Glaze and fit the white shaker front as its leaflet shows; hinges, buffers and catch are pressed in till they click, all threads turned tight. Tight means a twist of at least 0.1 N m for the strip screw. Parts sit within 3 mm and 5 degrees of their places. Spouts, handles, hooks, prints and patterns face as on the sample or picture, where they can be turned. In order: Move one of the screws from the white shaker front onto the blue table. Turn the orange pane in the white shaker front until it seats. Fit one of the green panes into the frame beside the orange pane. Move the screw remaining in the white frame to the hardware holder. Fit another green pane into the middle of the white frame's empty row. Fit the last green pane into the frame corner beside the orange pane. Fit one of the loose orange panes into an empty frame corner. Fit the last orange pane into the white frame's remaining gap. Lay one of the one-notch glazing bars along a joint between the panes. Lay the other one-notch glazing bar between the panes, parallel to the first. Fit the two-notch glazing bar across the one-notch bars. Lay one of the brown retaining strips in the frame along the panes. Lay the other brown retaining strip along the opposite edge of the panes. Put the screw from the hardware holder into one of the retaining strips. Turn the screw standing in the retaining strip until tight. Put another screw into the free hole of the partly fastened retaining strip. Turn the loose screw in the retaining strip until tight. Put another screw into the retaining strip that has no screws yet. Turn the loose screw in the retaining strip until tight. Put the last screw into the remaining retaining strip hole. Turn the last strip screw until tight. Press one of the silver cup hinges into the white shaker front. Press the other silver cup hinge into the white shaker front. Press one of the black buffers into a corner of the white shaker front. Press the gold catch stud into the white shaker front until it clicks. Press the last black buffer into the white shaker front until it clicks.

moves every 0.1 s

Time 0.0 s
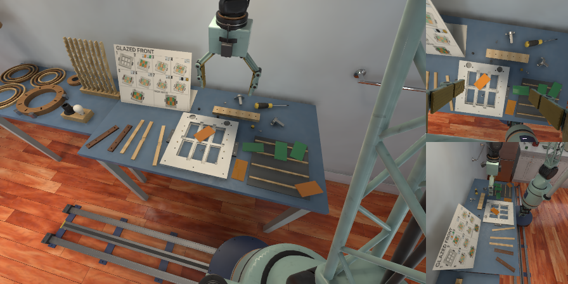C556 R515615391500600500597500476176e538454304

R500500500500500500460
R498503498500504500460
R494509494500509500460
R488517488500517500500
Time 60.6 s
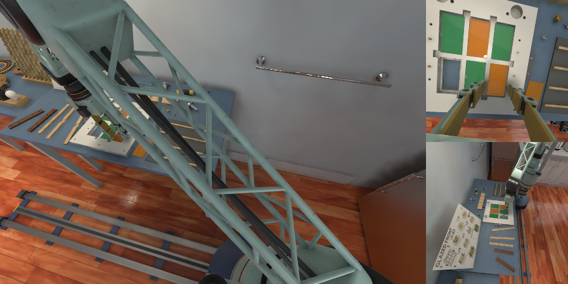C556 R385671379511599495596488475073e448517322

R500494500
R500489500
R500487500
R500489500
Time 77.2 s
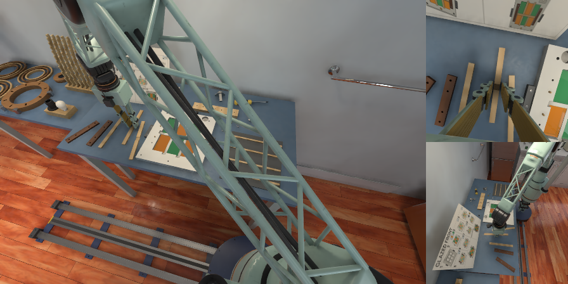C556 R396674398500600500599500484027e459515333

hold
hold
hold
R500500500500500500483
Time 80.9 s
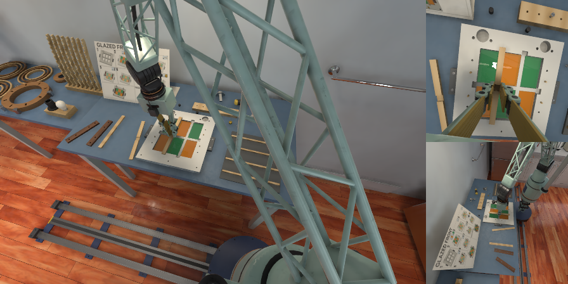C556 R451671382508600498597492476017e484490329

R501502500501500507500
R501502500501500506500
R502503500
R501503500
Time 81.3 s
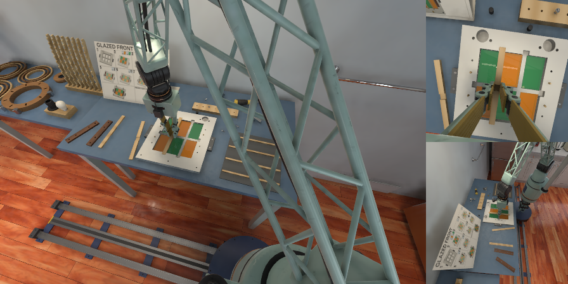C556 R452672382499600500597501476017e488487330

hold
R500500500
hold
hold
R500500500500500500514
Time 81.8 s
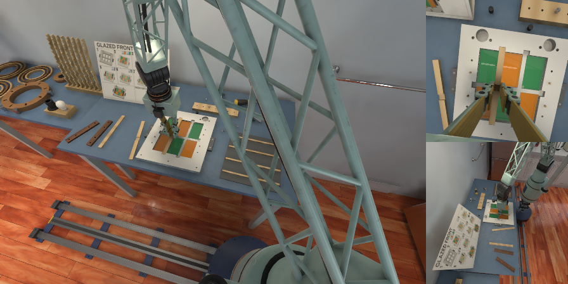C556 R452672382500600500597500476017e488488330

hold
hold
hold
R500499500
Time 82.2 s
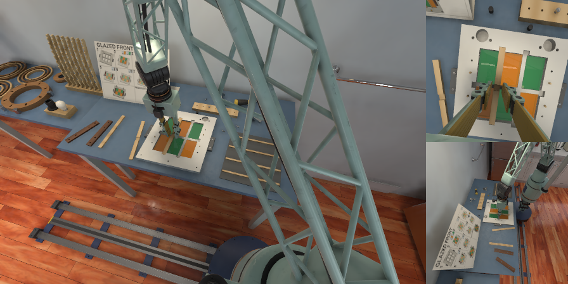C556 R452672382500600500597500476032e488488330

R500491500
R497483499
R484479496500498500500
R469482492500495500500
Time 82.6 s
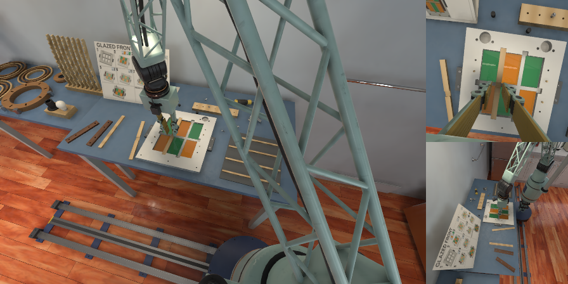C556 R449666381500600500597500477032e488485326

R455490488500493500500
R447497485500492500500
R442501486500492500500
R443501485500492500500
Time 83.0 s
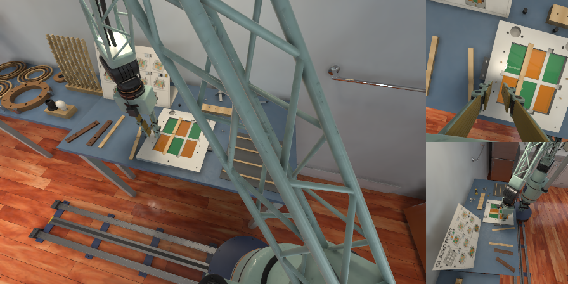C556 R430663376501600500599499487032e476487320

R448500486500493501500
R455501488500494502500
R470506493500495502500
R485511496
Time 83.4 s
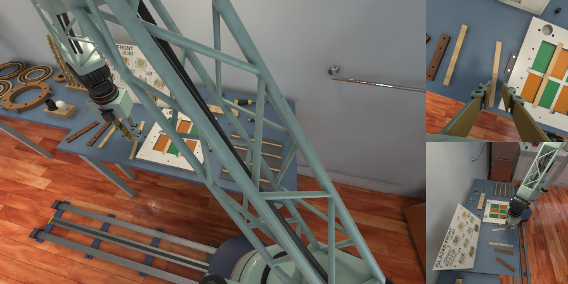C556 R408664370502600500600498498032e465493316

R495509499
hold
R501500500
hold
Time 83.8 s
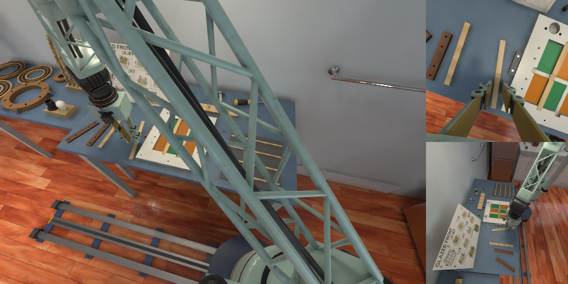C556 R407666370501600500600499498032e464494316

R500501500
R500508501
R500515501
R499517500
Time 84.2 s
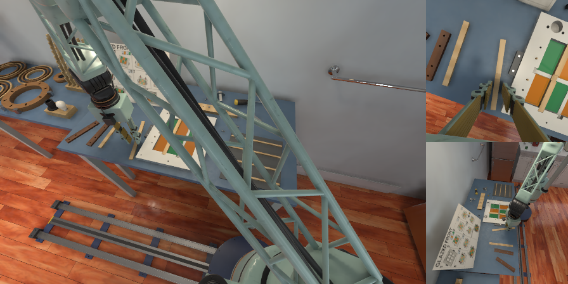C556 R407669370500600500600500498032e463496318

R499514500
R500511500
R500509500
R500504500
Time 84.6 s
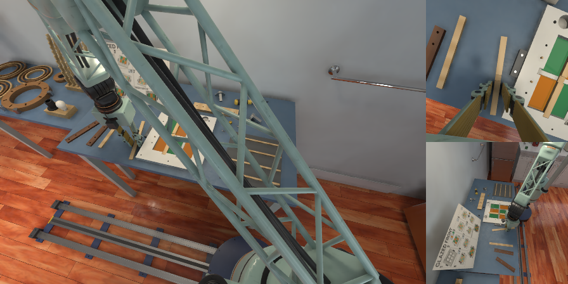C556 R407675370500600500600500498032e461499319

hold
hold
R500500500500500500478
hold
hold
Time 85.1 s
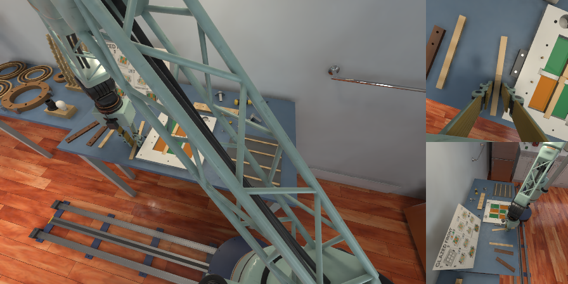C556 R407675370500600500600500498024e461499319

hold
hold
hold
R500495500
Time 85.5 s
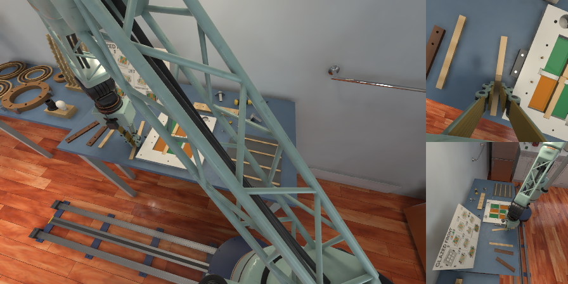C556 R407675370500600500600500498017e461499319

R501486500
R507476499500501500500
R516469500500502499500
R531473501499503498500
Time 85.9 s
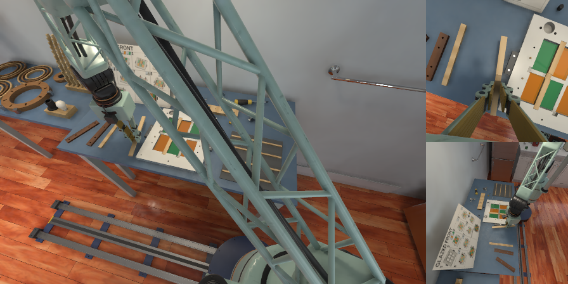C556 R410666370500600501600500496017e466492316

R547486500499505497500
R557498501499506497500
R559500501499506496500
R560500500499506495500
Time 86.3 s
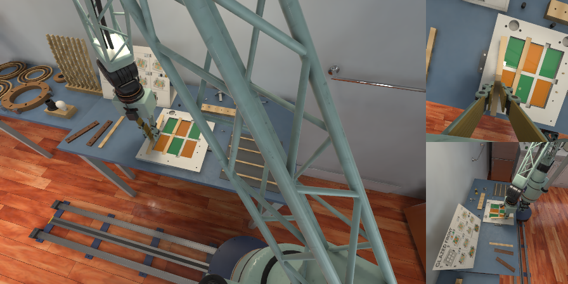C556 R435662370503600500599497487017e478484317

R559501500499506494500
R558501500499506495500
R554501501499506495500
R545502500499505495500
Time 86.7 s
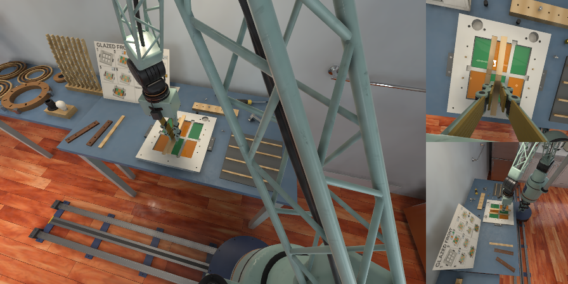C556 R457663370506600499598494480017e490479320

R532507500499503496500
R518512500499502497500
R507516500
R501513500
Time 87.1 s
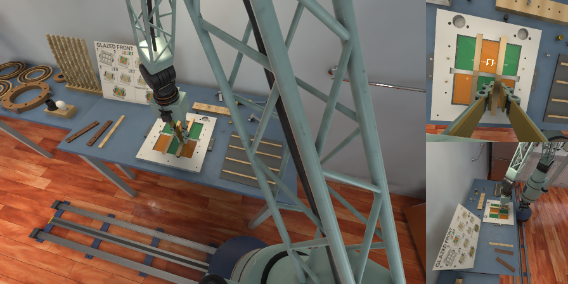C556 R466667370509600497597490476017e492481324

R499506501
R500501500
hold
hold
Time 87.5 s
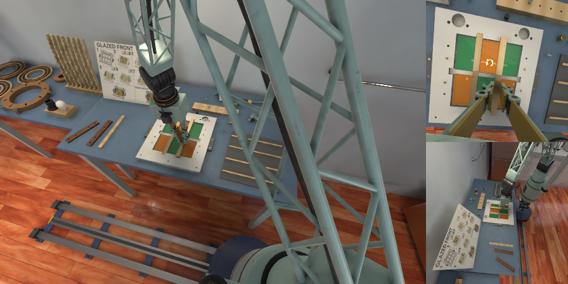C556 R466669370510600497597490476017e491482325

R500502500
R500504500
R500505500
R500503500
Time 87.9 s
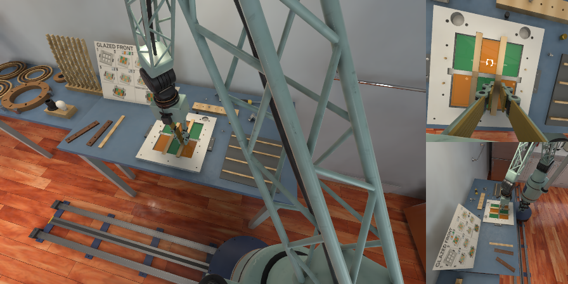C556 R466670370510599497597490476017e491483326

R499502500
hold
R499501500501500503500
R500502500501500506500
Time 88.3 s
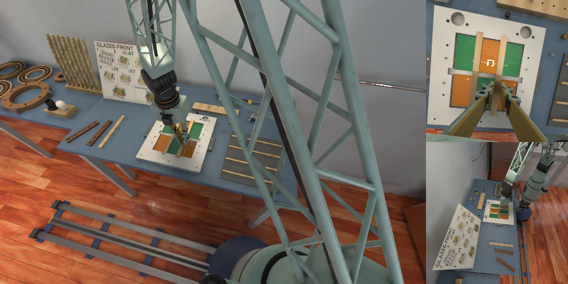C556 R466671370508600498597491476017e491483326

R501502500502500507500
R502503500501500506500
R501503500
R501502500
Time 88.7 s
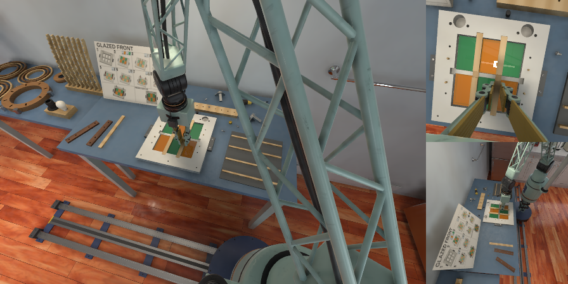C556 R466672370498600501597502476017e495481327

R500502500
hold
hold
hold
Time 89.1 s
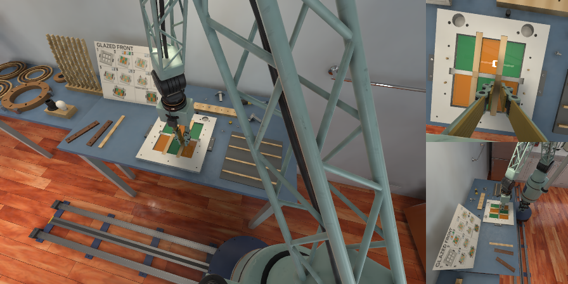C556 R466672370500600500597500476017e495482327

hold
R500501500500500500515
hold
hold
hold
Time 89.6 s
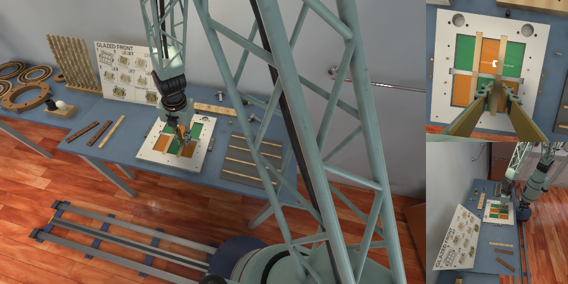C556 R466672370500600500597500476021e495482327

hold
hold
R500499500
R500492500
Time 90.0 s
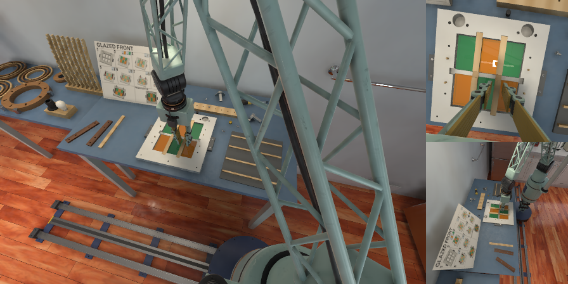C556 R466672370500600500597500476032e495481327

R498483500
R485478503
R469481507
R454491510
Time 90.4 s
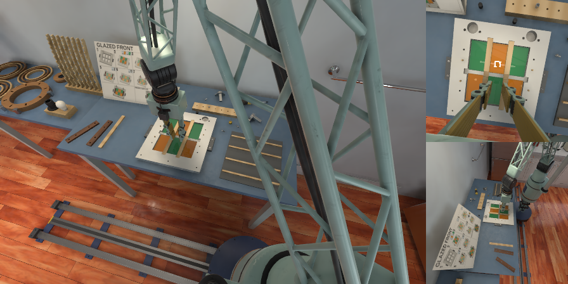C556 R457664372499600500597500476032e494478322

R446497512
R442501512
R441500512501501501500
R441501512
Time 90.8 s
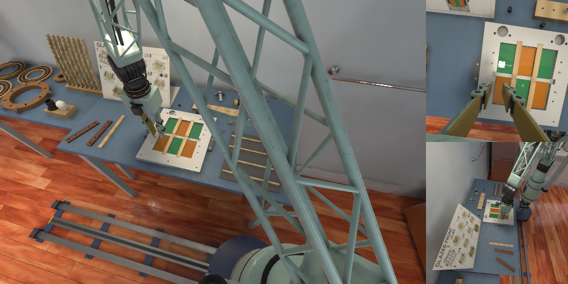C556 R433663377501600500597499475032e481485322

R441501513
R441501513
R441500512
R441501513501500502500
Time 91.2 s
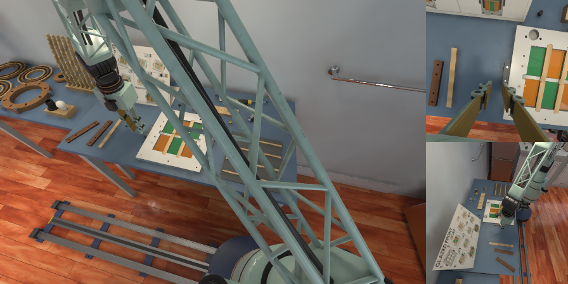C556 R407663382502600499597498475032e468496322

R442501513
R442501513
R443501512
R446502512
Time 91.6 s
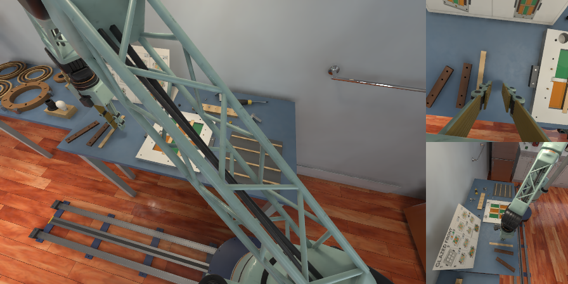C556 R383663388502600499597498475032e455510323

R453502510
R469506507
R484511504
R494509502
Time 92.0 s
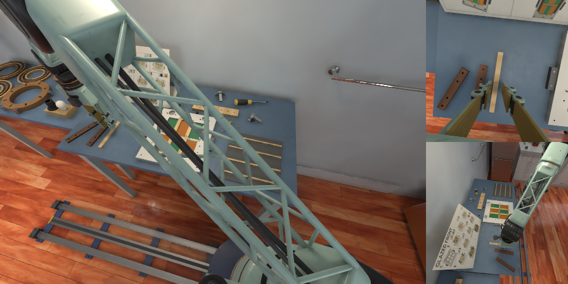C556 R371666390502600500597498475032e447521325

R499504501501501502500
hold
hold
R500507501
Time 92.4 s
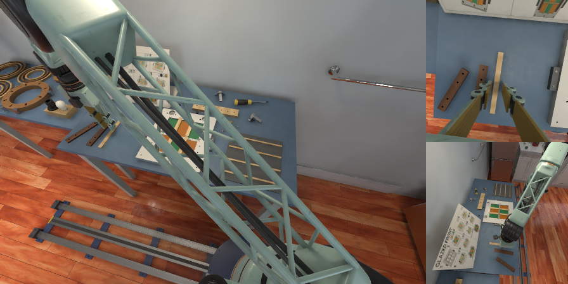C556 R371667390500600500597500474032e447521325

R499514501
R499518501
R500515501
R500512501
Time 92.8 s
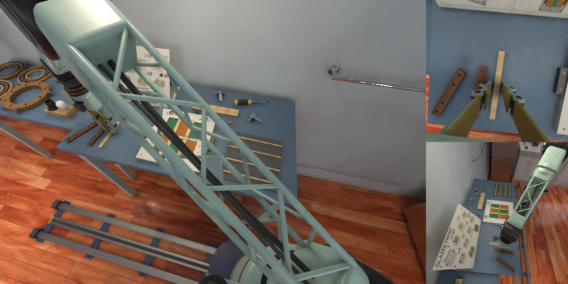C556 R371674391500600500597500474032e446524326

R500509500
hold
R500500500
hold
hold
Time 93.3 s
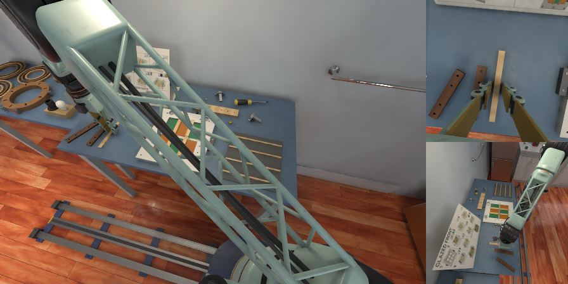C556 R371675391500600500597500474032e446525326

R500500500500500500478
hold
hold
hold
hold
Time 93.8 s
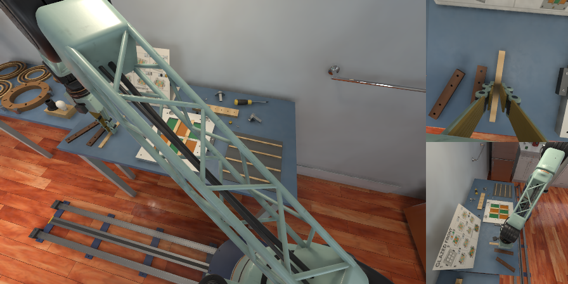C556 R371675391500600500597500474017e446525326

hold
R500495500
R500485500
R507475499500504500500
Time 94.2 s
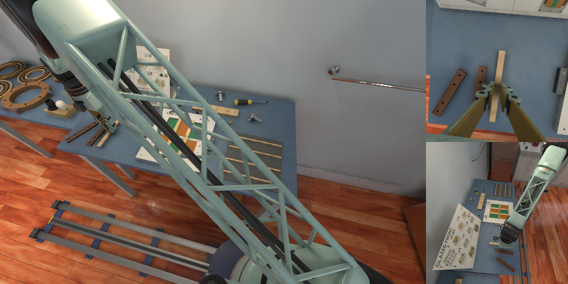C556 R371671391500600501596500474017e446524326

R519469497500510499500
R535474495499517499500
R550486494498524498500
R559498494497528497500
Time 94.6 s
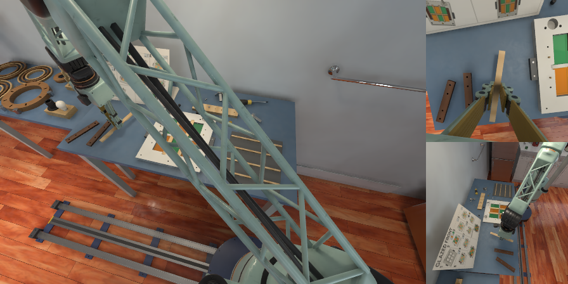C556 R388662389500600501585500447017e456509324

R562501493497530497500
R561500492497530497500
R561500492497530497500
R561500493496530497500
